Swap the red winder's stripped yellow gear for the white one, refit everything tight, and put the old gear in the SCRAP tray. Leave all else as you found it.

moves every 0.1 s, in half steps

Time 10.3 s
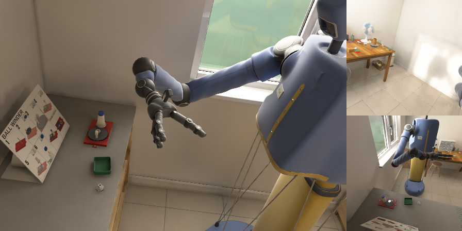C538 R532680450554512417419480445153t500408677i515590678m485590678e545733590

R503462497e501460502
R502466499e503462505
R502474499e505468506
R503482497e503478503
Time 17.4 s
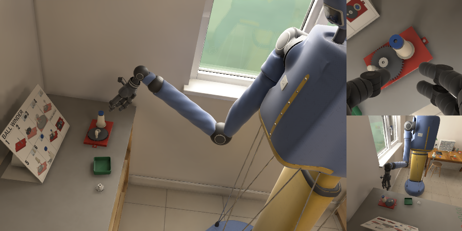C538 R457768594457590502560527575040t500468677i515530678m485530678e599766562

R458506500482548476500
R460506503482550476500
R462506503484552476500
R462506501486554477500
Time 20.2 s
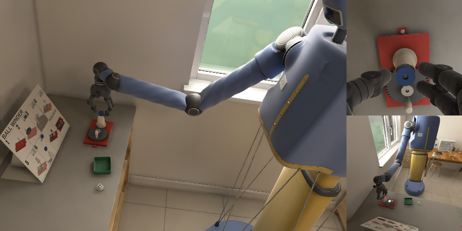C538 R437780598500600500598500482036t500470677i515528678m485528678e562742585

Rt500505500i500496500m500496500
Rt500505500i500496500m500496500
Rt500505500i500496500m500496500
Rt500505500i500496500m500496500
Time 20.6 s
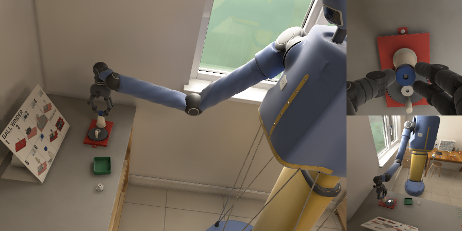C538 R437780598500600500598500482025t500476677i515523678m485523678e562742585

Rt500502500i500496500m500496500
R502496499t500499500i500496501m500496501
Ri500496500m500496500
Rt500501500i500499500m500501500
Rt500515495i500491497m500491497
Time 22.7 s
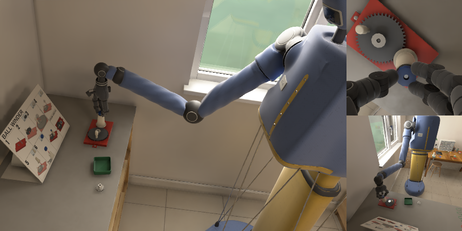C538 R438780597500600500436500577016t500480676i515519677m485517677e562743571

R504496499500392500500
R504496499500392500500
R502496499500394500500e467472490
R502496499500394500500
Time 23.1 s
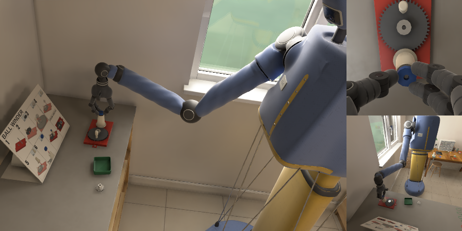C538 R439780598499600500400499504015t500481676i515519677m485517677e558740567

R502496499501394498500
R502496499501396498500
R502496499501402498500
R503496497501404498500
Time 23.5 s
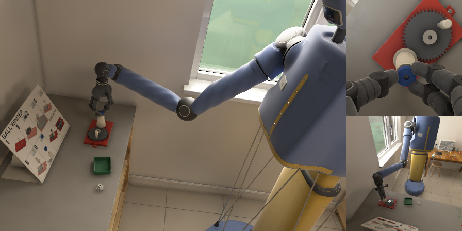C538 R438780599499600500427499432015t500481676i515519677m485517677e552735564

R503496497501406498500e481480509
R503496497501406498500e491490516
R503496497501408498500e495494517
R503496497501408498500e495494517
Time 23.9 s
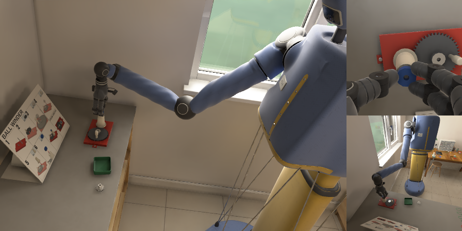C538 R438780599500600500491500400015t500480676i515519677m485517677e550732563

R503496497500406500500e495494517
R503496497500406500500e495494517
R504496495502408501500e497496518
R504496495502408501500e497496516
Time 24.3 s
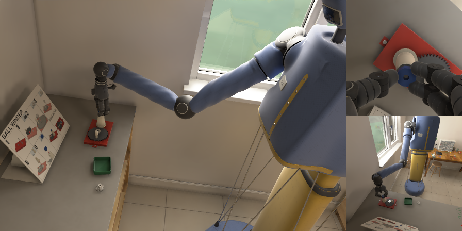C538 R437780598499600500560500420015t500480676i515518677m485517677e549732563

R504496495500408500500e495496515
R504496495500408500500e497496516
R506496495500406500500e497498516
R506496495502406501500e497498516
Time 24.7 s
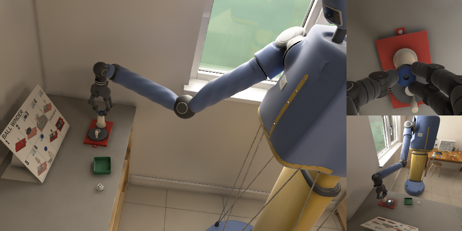C538 R437780598500600500598500480015t500480676i515518677m485517677e549731563

R506496495502408501500e497498516
R505496497500426500500e499500516
R505496497500464500500
R504496499500492500500
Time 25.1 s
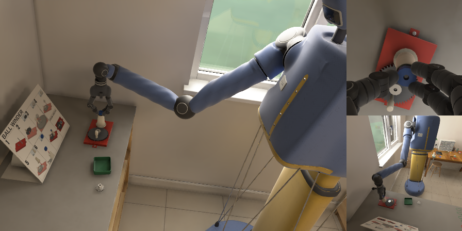C538 R437780598500600500597500524015t500480676i515519677m485517677e549731563

R504496499
hold
Rt500519492i500485494m500487495
R504496499500504500500t500502500i500498500m500499500
R504496499500506500500t500499500i500501500m500501500e506506521
R504496499500506500500t500498500i500503500m500502500e510510524
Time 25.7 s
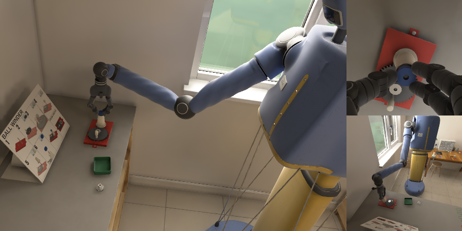C538 R437780598500600500597500522019t500478677i515520678m485518677e550732563

R502498499500510500500t500497499i500503500m500503500
R502496499500522500500t500497499i500505500m500506500
R502496501502546501500t500496500i500505500m500507501
R502496501502580501500m500505501
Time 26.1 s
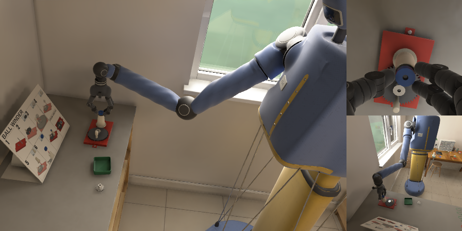C538 R437780598500600500600500503028t500474676i515525678m485524677e552734565

R504496501500604500500
R504496501499612502500
R504496501501612502500
R504496499500612500500
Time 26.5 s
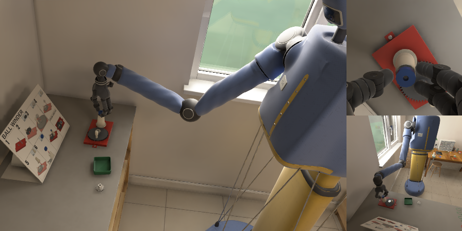C538 R438780598500600500569500428031t500473676i515527678m485526678e558740569

R502496499500612500500
R504498499502612501500
R506496500502612501500
R505494497499610502500
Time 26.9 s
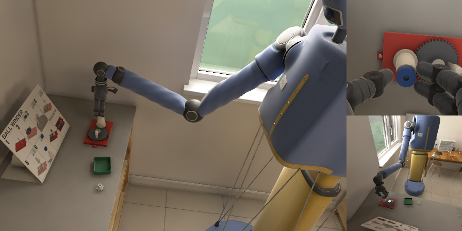C538 R438780599500600500488500401031t500473676i515527678m485526678e562743573

R505498497499604502500
R503496497500592500500
R503496497500582500500
R503496497500588500500
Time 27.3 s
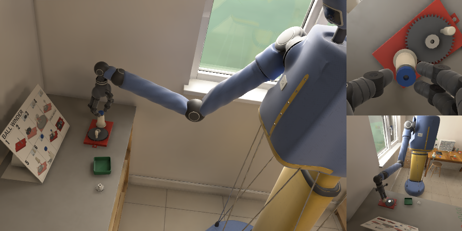C538 R438780598500600500424500434031t500473676i515527678m485526678e565745577

R503496497500602500500
R503496497500610500500
R504498495501612498500
R502496494501612498500
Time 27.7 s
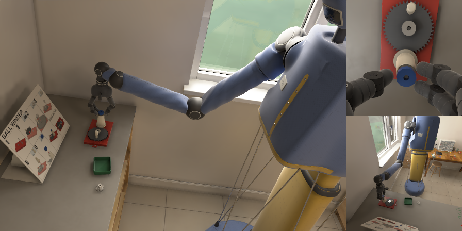C538 R439780598500600500401500512031t500473676i515527678m485526678e565744581

R499496496502610501500
R499496496500612500500
R501494496500612500500
R501494496500610500500
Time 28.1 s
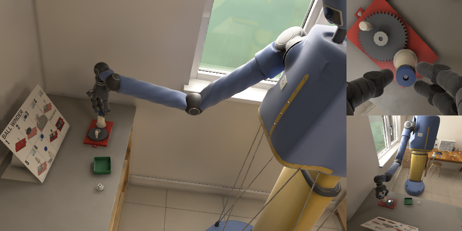C538 R438780597500600500445500584031t500473676i515527678m485526678e563741587

R501496496500612500500
R499496498501612498500
R499496498501610498500
R498496499500610500500
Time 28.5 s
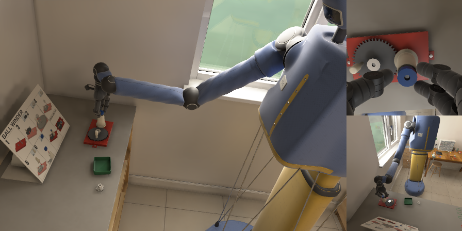C538 R438780597500600500529500596031t500473676i515527678m485526678e558736592

R500496500500608500500
R501494498498604499500
R502494501499598498500e480480498
R500494500501594498500e486490490
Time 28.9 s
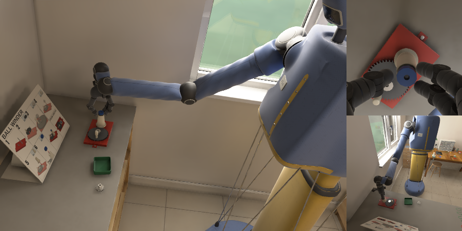C538 R437780598500600500589500545031t500473676i515527678m485526678e554731595

R502496499500592500500e491494489
R502496499500592500500e493496489
R502496501500564500500
R502496499500526500500
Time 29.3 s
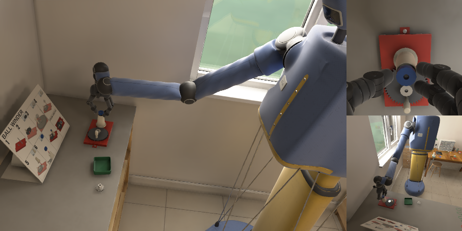C538 R437781598500600500599500484031t500473676i515527678m485526678e554731595

hold
hold
Rt500501500m500499500
Rt500504500i500496500m500495500e497502482
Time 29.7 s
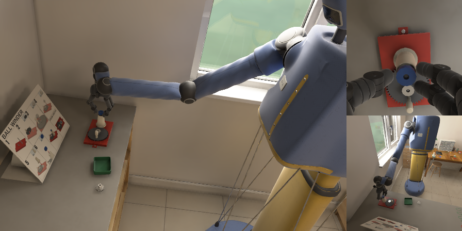C538 R437781598500600500598500482031t500473676i515526678m485526678e554731596

R502494499
Rt500504500m500495500
Rt500504500i500496500m500495500
Ri500501500m500495500
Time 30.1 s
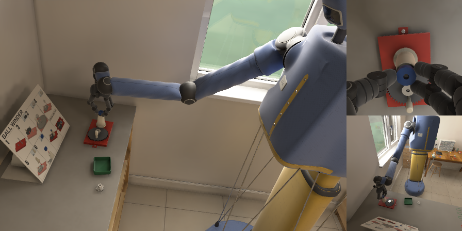C538 R437780598500600500598500482021t500478676i515523678m485520678e554731595

Rt500499500i500500501m500499500
Rt500507498i500494499m500495498
R502496499500498500500t500511496i500490497m500491497
R502496499500474500500t500508497i500494497m500494497e506512475
R502496499500438500500t500509496i500493497m500493497
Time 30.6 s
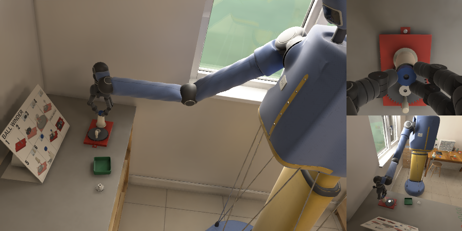C538 R437781598500600500600500497019t500479676i515522677m485518677e555733594

R503494497502416501500t500511496i500491497m500491497
R503494497501404502500t500513495i500490497m500490496
R505494497499394502500t500514495i500488497m500488496
R504494499499392502500t500516493i500487495m500487495
